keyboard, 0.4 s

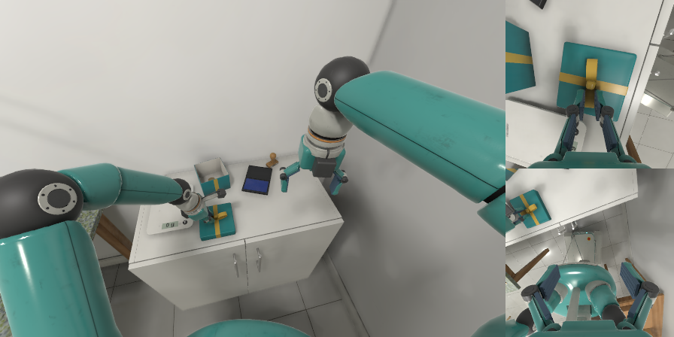R 125 348 278, 0 100 0, 100 0 -7, 96. L -161 645 385, 19 95 23, 37 15 -92, 15. Camera 700, 0 71 70, 100 0 0

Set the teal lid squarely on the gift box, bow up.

L> a1 r32 w4 q1 x7
